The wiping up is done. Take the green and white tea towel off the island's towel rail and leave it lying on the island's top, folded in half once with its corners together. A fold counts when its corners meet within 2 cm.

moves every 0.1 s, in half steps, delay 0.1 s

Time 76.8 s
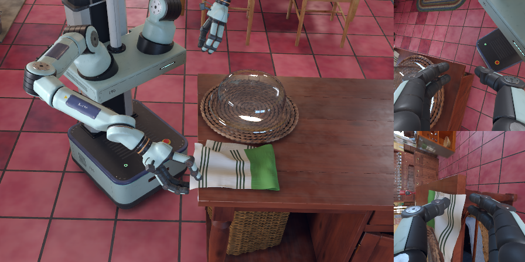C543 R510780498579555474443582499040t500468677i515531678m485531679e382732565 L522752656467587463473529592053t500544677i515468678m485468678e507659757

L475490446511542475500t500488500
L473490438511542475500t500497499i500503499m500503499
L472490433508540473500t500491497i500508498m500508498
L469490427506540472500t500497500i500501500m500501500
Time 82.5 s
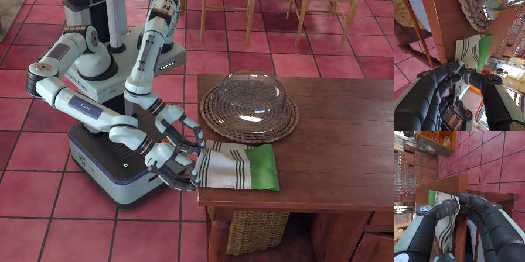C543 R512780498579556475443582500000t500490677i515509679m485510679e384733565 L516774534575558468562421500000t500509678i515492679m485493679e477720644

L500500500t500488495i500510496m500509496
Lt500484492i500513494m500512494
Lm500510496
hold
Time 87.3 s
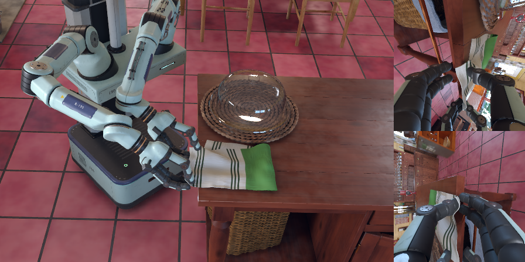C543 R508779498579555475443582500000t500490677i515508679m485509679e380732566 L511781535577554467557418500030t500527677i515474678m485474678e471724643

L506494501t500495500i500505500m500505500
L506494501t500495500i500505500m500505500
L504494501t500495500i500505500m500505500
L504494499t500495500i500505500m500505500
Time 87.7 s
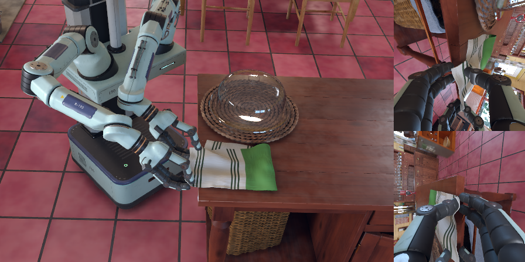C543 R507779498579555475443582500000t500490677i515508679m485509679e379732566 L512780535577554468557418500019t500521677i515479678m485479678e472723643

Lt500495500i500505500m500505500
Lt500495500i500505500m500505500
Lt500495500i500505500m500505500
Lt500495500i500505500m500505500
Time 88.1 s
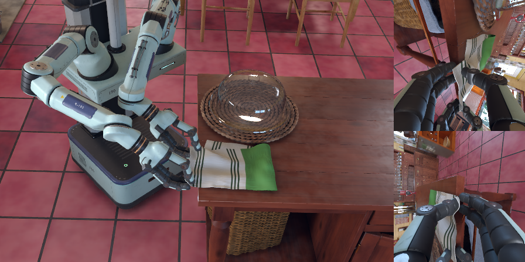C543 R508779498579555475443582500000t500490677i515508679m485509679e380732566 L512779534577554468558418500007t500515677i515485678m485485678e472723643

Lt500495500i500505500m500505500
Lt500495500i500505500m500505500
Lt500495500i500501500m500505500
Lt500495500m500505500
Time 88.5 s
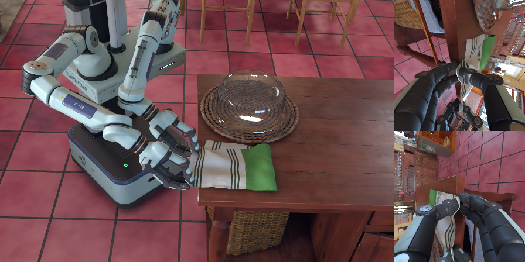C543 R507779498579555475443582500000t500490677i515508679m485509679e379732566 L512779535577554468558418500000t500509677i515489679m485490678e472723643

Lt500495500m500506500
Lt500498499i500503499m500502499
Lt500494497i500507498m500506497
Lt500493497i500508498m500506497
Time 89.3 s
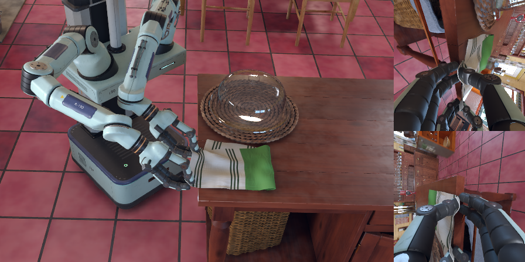C543 R507779498579555475443582500000t500490677i515508679m485509679e379732566 L512779534577554468558418500000t500507677i515490679m485492679e472723643

hold
R498498500 L502496500
L502492500
R496492501 L500488500
R499486502 L499484502
R501476504500502498500 L501476504499502496500e507482504
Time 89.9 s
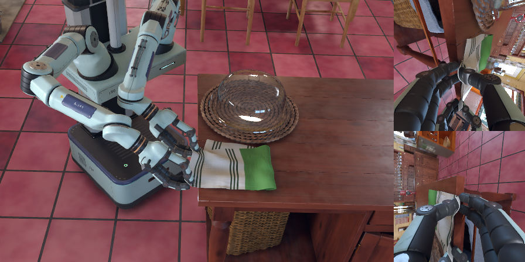C543 R507778498579555475443582500000t500490677i515508679m485509679e379732566 L512778534577555468558418500000t500507677i515490679m485492679e472723643

R506468507499504494500 L506468507501502494500
R510462508498504492500 L511464510501504494500t500493497
R512460509500504492500 L511458510500504492500
R512456509500504492500 L512456509500504492500t500494498i500505498
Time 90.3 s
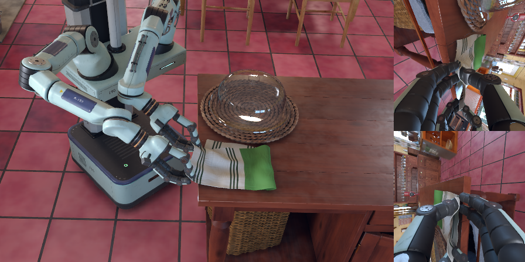C543 R508772499580553473445584501000t500490677i515508679m485509679e378728567 L513772536579552466555416499000t500507677i515490679m485492679e474717645

R513456511500504492500 L514458509500504492500
R512460509500504492500 L514460509500504492500
R512462507500504492500 L512464509500504492500
R510470506499504494500 L508470506499504494500
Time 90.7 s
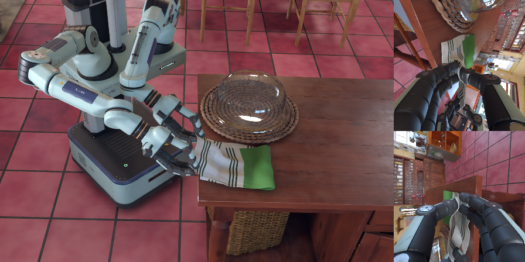C543 R511763501583548470450587502000t500490677i515508679m485509679e378723568 L516763537581547464550413498000t500507677i515490679m485492679e475710648

R507480504499502496500 L505480505
R505490503
hold
L500500500
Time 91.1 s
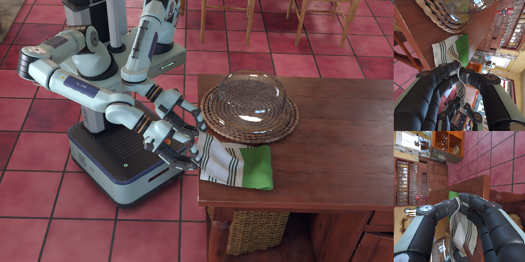C543 R512759502583545469453588503000t500490677i515508679m485509679e379720569 L517758538581545462547412497000t500507677i515490679m485492679e475706650

hold
hold
hold
R507492503500502498500 L506492501499500496500
R515482503501502496500 L515484503501502494500
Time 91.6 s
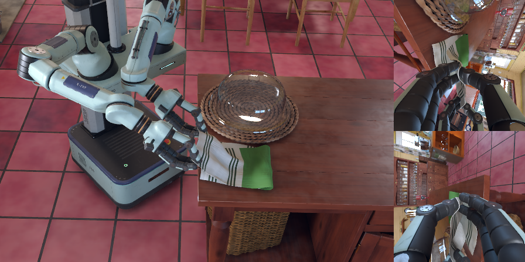C543 R512759501583545469453588503000t500490677i515508679m485509679e379720569 L517758538581545462547412497000t500507677i515490679m485492679e475706650

R528468504500502492500 L528470504500502492500
R538460504499502488500 L540458503500502490500
R545454506499502488500 L544452504499502488500
R542452505499502488500 L545452506499502488500
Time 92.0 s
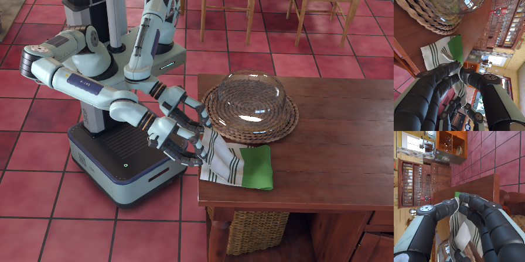C543 R518753502585541468458591504000t500491677i515508679m485509679e382718569 L522753539583540461542409497000t500507677i515490679m485492679e477704651

R542450505497502486500 L545452506499502486500
R544452504497502486500 L544452504499502486500
R546452504499502486500 L546454504499502488500e521486510
R546454504499502488500 L546454504497502488500e522486507
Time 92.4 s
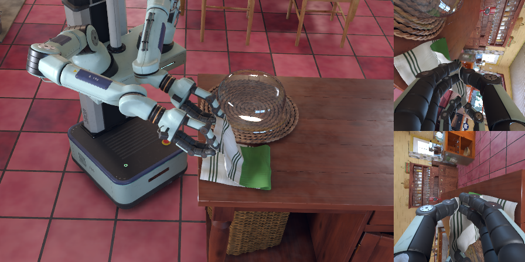C543 R527743503588532466467594503000t500491677i515508679m485509679e388716569 L532743540586532460533406497000t500507677i515490679m485492679e479699654

R546456502499502488500 L548456501497500488500
R549456499497502488500 L547456499497502488500
R551458498498502490500 L551458498499502488500
R551460498500502490500 L553460498500502490500
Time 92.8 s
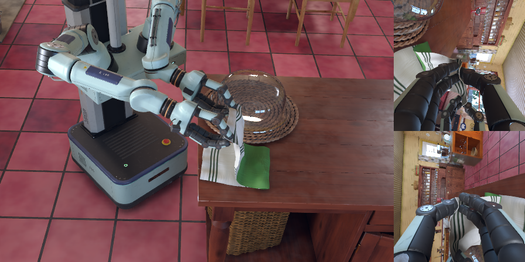C543 R537733503590524465475597503000t500491677i515508679m485508679e396715570 L542733540588524458525403498000t500506677i515490679m485492679e483697655

R551460496500502490500 L552460496500500490500
R552462494500502490500 L550460495498500490500
R554460494498502490500 L552462494498502490500
R554462496498502490500 L554462496498502490500
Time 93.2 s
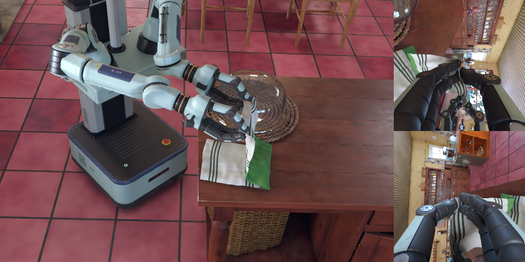C543 R547725502592518464482598503000t500491677i515508678m485508679e406716570 L552725539589517458518402498000t500506677i515490679m485492679e487697656

R554464494498502490500t500508497i500494498 L554462496500502490500
R554468494500502490500t500507497i500495498 L554468494500500490500
R554482492498500492500 L554482494498500492500
R552500494499500494500 L552502494499502494500t500494497i500506498
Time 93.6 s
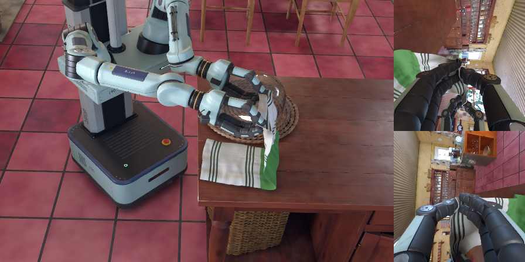C543 R559717501592512463488599502000t500491677i515508679m485509679e418720571 L564717538590511457512401498000t500506677i515490679m485492679e492699655

R544520494499502496500 L544518494499502496500
R536528496499502496500 L536528496
R530532495 L530532495
R527536494 L528534496i500505498
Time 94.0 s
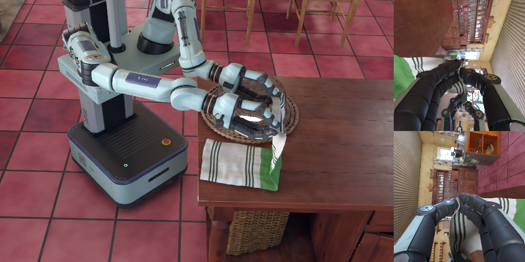C543 R568719500592509463491600501000t500491677i515508679m485508679e429728572 L573719536590508456509400499000t500507677i515490679m485492679e497703654

R524528497 L522530497
R516518498 L516518500
hold
L500502500
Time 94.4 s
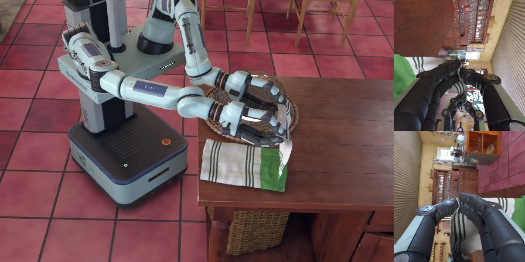C543 R573725499592508463492600501000t500491677i515508679m485508679e435733573 L578725536590508456509400499000t500507677i515490679m485492679e499706652

R500500500
hold
hold
hold
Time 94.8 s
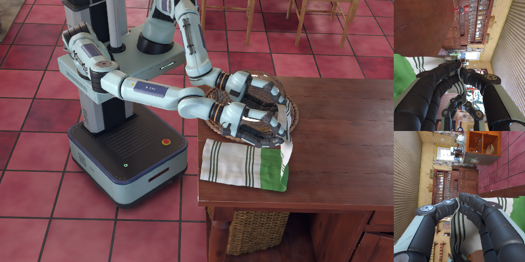C543 R573726499592508463492600501000t500491677i515508679m485508679e436734573 L578726536590508456509400499000t500507677i515490679m485492679e499706652

hold
R500498502
hold
hold
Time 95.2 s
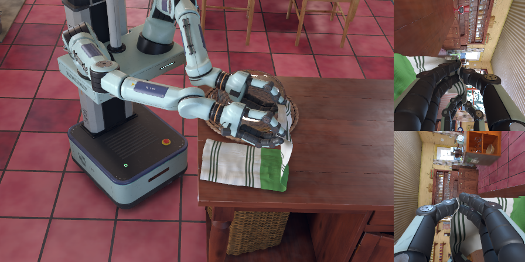C543 R573726499592508463492600501000t500491677i515508679m485508679e436734573 L578726536590508456509400499000t500507677i515490679m485492679e499706652

hold
hold
hold
hold
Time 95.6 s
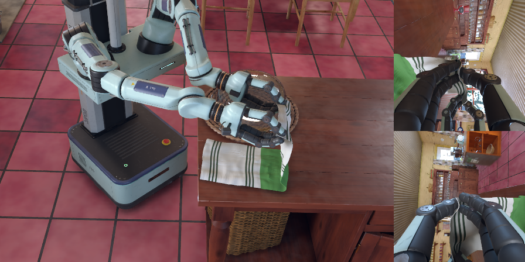C543 R573726499592508463492600501000t500491677i515508679m485508679e436733573 L578726536590508456509400499000t500507677i515490679m485492679e499706652

hold
R492504502501500504500 L492504500500500502500
R480510503502498508500 L482510502501498506500
R464518504501498512500 L466520504501498512500e497492503
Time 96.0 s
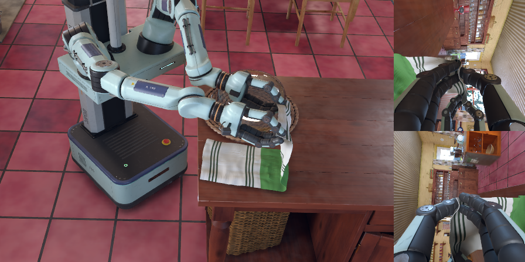C543 R573726499592509463491600501000t500491677i515508679m485508679e435733573 L578726536590509456509400499000t500507677i515490679m485492679e499706652

R454528505502498516500 L454528505502498518500
R450532507503498520500 L450532507503498520500
R448532508503496520500t500508497 L448530506503498520500
R448534506503496520500i500494497m500493497 L448534508503498520500
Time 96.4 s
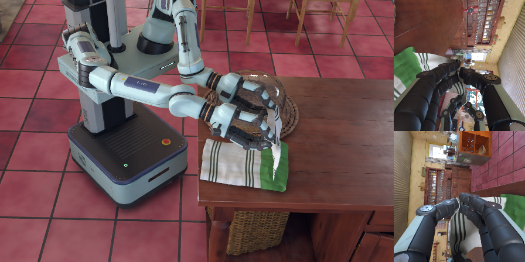C543 R564732500591519464480598502000t500491677i515508679m485508679e425727570 L569731536589519458520402498000t500507677i515490679m485492679e497704653

R450536505503496520500t500510496i500493497m500492497 L450536505503498520500
R452534507501498520500i500492497e463470500 L452538507501496520500
R455536508501498520500t500511495m500490496 L454538507501498520500
R459536508503498520500t500512495i500491497 L459538508502498518500
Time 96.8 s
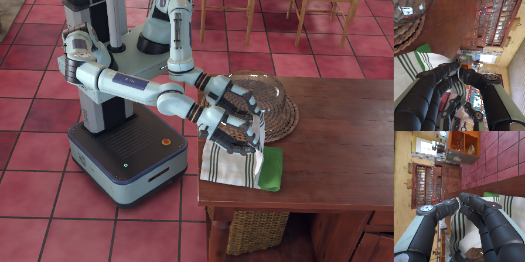C543 R554739501588532466467594503000t500491677i515508678m485509679e416722569 L559739538586532459534406497000t500507677i515490679m485492679e494702654

R461538507504498518500t500510496i500493497m500491497 L463536507502498516500
R464538506502498516500t500509496m500492497 L464538506502498516500
R464538506502498516500t500506497i500496498m500494497 L465538508502500516500
R467540508502498516500 L467538508502500516500
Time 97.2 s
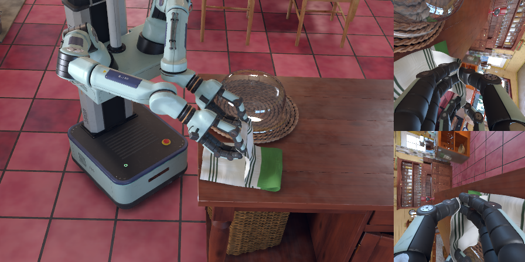C543 R545747503584543467455589504000t500491677i515507679m485508679e410718569 L550748539582542461545411497000t500507677i515490679m485493679e493701654

R467540508502498516500 L466540506502498516500
R466540506501500514500m500494498 L466542506502498516500
R466540506501500514500 L467540508501500514500
R471536507501500514500 L471534507501500514500
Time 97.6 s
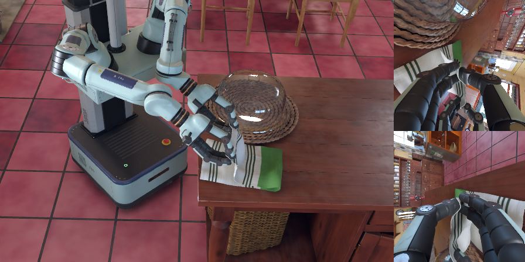C543 R538756504579552468446584504000t500491677i515508678m485509679e406717570 L543756541577552462554416496000t500507677i515490679m485493679e493701654

R473530508501500512500 L473532506501500512500
R475526506500500510500 L477528505500500510500
R477526505500500510500 L477524505500500510500
R479522505502500510500 L479520505500502510500
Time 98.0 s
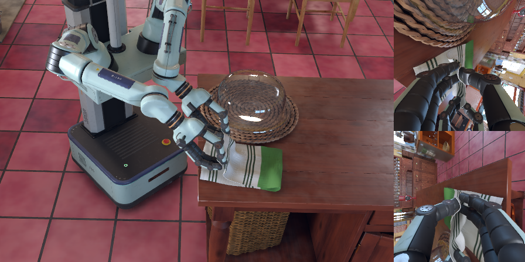C543 R532763505574559468439579504000t500491677i515508678m485508679e403715570 L537763542572558462561421496000t500507677i515490679m485493679e493701654

R481520506502500508500 L479522505502502508500e511500502
R479520505500502508500 L481520506502502508500
R481520505500502508500 L479522505502502508500
R485516506501500506500 L484514504
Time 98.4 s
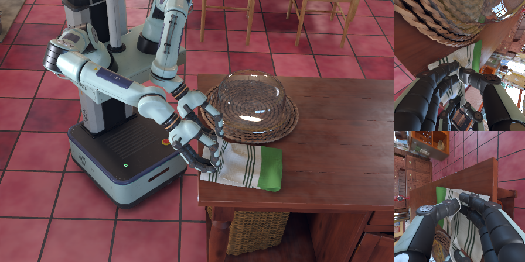C543 R527768506570563468435575505000t500491677i515508678m485508679e401713571 L532768543568563462566425495000t500507677i515490679m485493678e495701655

R490510502501500504500 L488510503499500504500
R494506499
hold
L500500500
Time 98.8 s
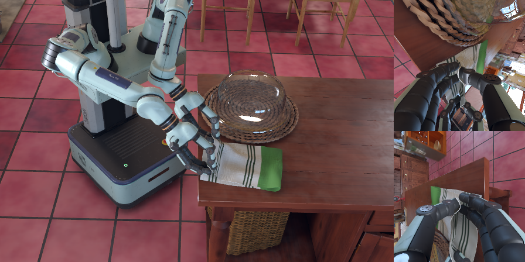C543 R525771507568566468432573506000t500491677i515508678m485508679e400712571 L530770544566565462568427495000t500507677i515490679m485493678e495700655

hold
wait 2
R498500500 L500502500
R496502499500500502500 L499504502
R491504498
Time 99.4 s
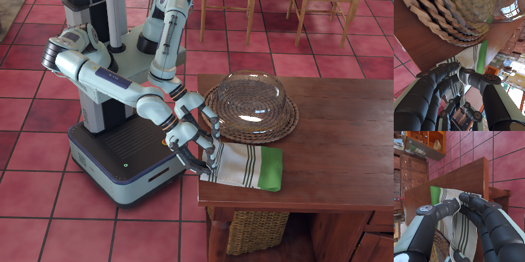C543 R525771507568566468432573506000t500491677i515508678m485508679e400712571 L530771544566565462568427495000t500507677i515490679m485493678e495700655

R489506498501500504500 L498500500500500502500
R487508499 L498502500501500504500
R487508499499500504500t500506498m500495498 L497508503501500504500t500495498
R489508498t500496500i500506500m500505500 L497508503501500504500t500505500i500495500m500494500
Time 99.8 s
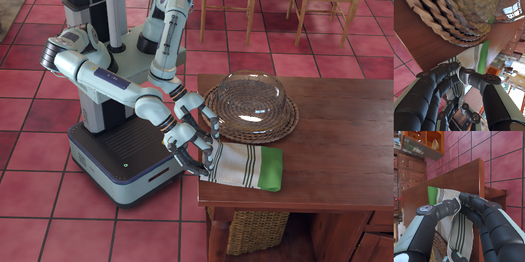C543 R522772507567567469431572506000t500491677i515508678m485508679e399712571 L529771544565566462569428494000t500507677i515490679m485493678e495700655

R494504499t500477501i500523501m500522500 L497506503t500524501i500478500m500478501
Rt500469500i500534500m500534500 L498502500t500533500i500467499m500471500
R500498500 L498498500m500468500
R500496500t500480499i500520499m500527500 L498498500t500521499i500475500m500478499
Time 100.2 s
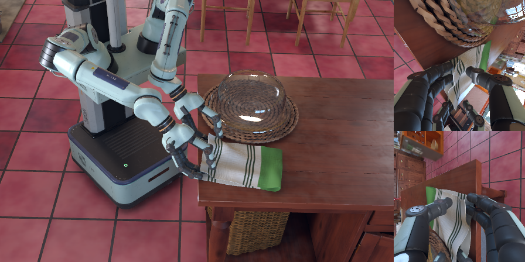C543 R521772506566568468430571506038t500468678i515531679m485525678e399712571 L529772544564567462570429494036t500531678i515474678m485472679e496700655

R498502499t500489499i500512499m500524500 L498502500i500477500
R498506499i500510499m500524499 L498504499t500507499i500477500
R496506499i500508500m500524500 L496504499i500477500m500496499
R494506499i500506500m500524501 L492504500i500478501m500498500
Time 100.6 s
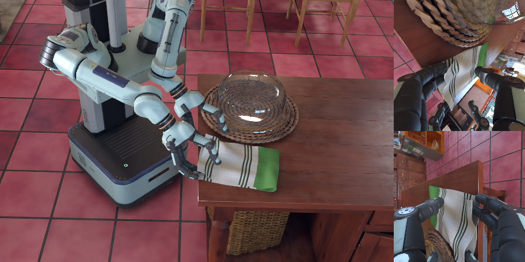C543 R521770507566568468430571506066t500453677i515546678m485538676e399711571 L529770544564567462570429494065t500546677i515462676m485455678e496700655

R492506500i500502500m500523501 L490504500i500478501
R487506499i500498500m500522501 L486504501i500479501
R484506500i500496500m500520501 L484504502i500479501
R482504500m500508501 L478504501m500501500
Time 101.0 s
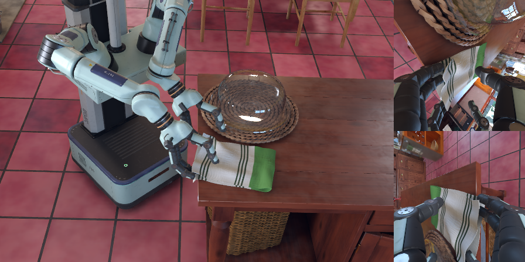C543 R519770507566568468429571506077t500453677i515548678m485556677e397710572 L527769544564567462570429494070t500547676i515456676m485454678e495699656

R478492503m500490501 L474502504i500481501
R474490504m500485501 L468500503i500481501
R472492502 L468500503i500483501
R476492502m500493500 L472498502i500486501
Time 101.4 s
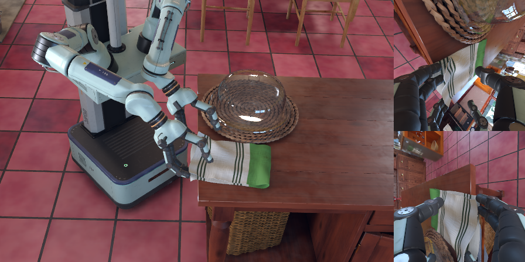C543 R514769507566568468430571506072t500453677i515546678m485550678e393708573 L522768545564567462570429494072t500547676i515450678m485454678e492698656

R479488499 L476496503i500488501
R470482497 L470482503i500506500
R460474495 L458472504i500514500
R451470491 L448468504i500515499
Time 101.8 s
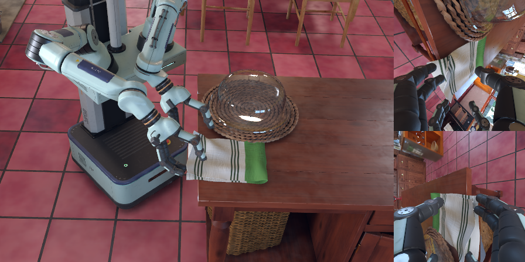C543 R508766507566568468430571506070t500453677i515546678m485546678e388707574 L516766546564567462570429494076t500547676i515442679m485454678e489697656

R451468491 L448470504
R451470493 L450472505
R451470493 L450472505i500502500
R453470492 L450470505
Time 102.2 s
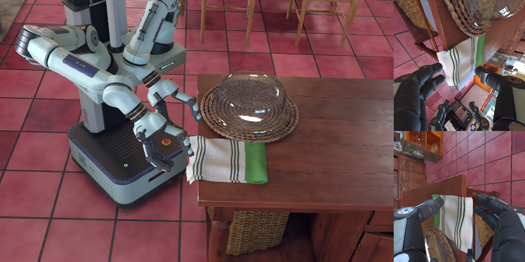C543 R498760505566568468430571506070t500453677i515546678m485546678e380704576 L505760547564567462570429494070t500547676i515453678m485454678e483695657

R455472492 L452472505
R466480494 L464480502
R477486497 L478488501
L490494500
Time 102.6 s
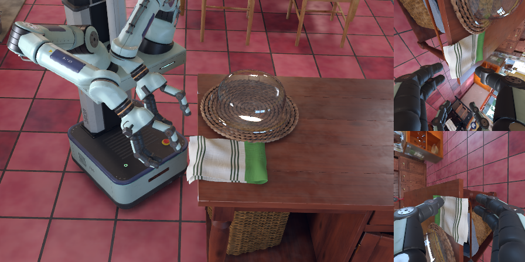C543 R490755504566568468430571506070t500453677i515546678m485546678e373703579 L496755547564567462570429494070t500547676i515454678m485454678e477693658

R498498499
R500500500
hold
hold
R507502503496496501500t500497500i500503500m500503500 L499498515
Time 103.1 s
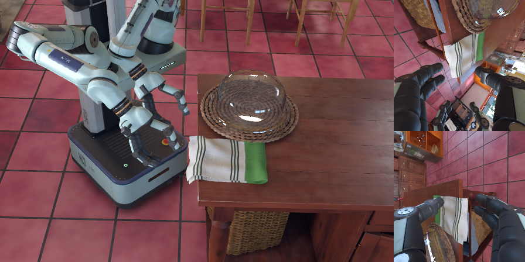C543 R489754504566568468430571506070t500453677i515546678m485546678e372702579 L495754547564567462570429494070t500547676i515454678m485454678e476693658

R518504506493490504500 L499496533
R531506511485482506500i500502500m500502500 L501490557e524452542
R542508515479476505500 L502488578
R547510518477472505500 L500488588
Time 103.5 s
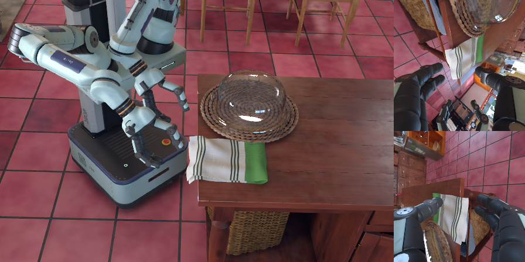C543 R492755505567568469428569497075t500451677i515548678m485548678e373704578 L495753554564567462570429494070t500547676i515454678m485454678e478688663

R547510518475472508500 L498488591
R547510516475472508500 L499486593
R549510517475472506500 L501486592
R547512518475472506500 L499486593
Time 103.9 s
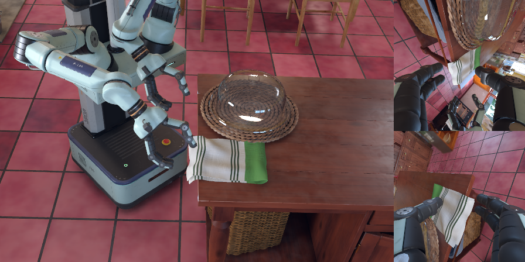C543 R502757508569566471428563471075t500451677i515548678m485548678e378709574 L495751572564566461570429494070t500547676i515454678m485454678e483675677

R547510518475472506500 L498488591
R549510515477472505500 L498488591
R549510515477472505500 L498488591
R547512516475472508500 L498486591
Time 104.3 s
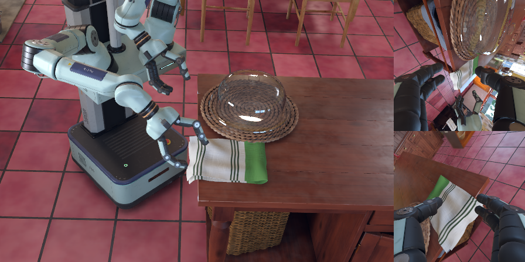C543 R512759512572565474434552446075t500451677i515548678m485548678e383715570 L495748591564566461570429494070t500547676i515454678m485454678e486665691

R547510518475470508500 L500486586
R549508517477470505500 L501490567
R549510515477472505500 L500494545
R546512514475474506500 L499498521
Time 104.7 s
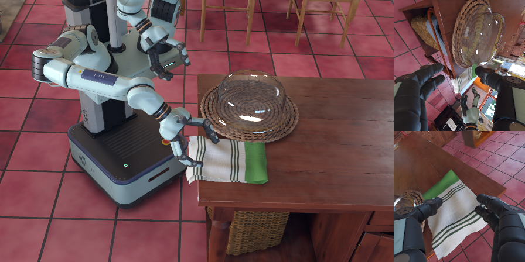C543 R522761515574564479446537425075t500451677i515548678m485548678e391721567 L495746609564566461570429494070t500547676i515454678m485454678e489659705

R547510518475472508500
R547510518475472508500
R549512515475472506500
R549512517477472505500
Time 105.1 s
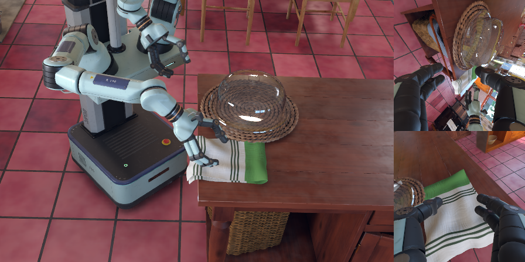C543 R532764519574565482461520410075t500450677i515548678m485548678e400727566 L495746611564567462570429494070t500547676i515454678m485454678e489659707

R547510516477472507500
R547508518475472508500
R547510518475472506500
R544514514479476505500
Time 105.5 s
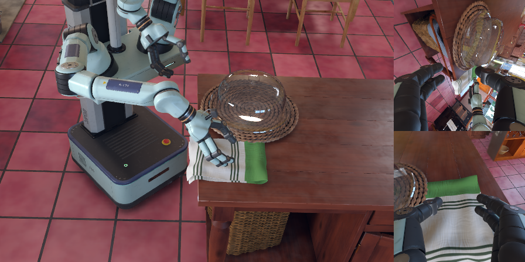C543 R542766522574566486480502402075t500450677i515548678m485548678e410732566 L495746611564567462570429494070t500547676i515454678m485454678e489659707

R537520510484482504500
R528518506490488502500
R517516504
R511518502
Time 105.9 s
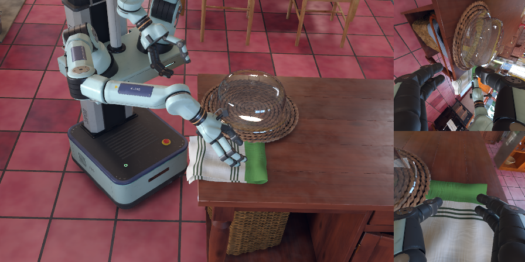C543 R550770524574567489495490401075t500450677i515548678m485548678e418736566 L495746611564567462570429494070t500547676i515454678m485454678e489659707

R508520500
R508518500
R508516500
R506514501498500500500
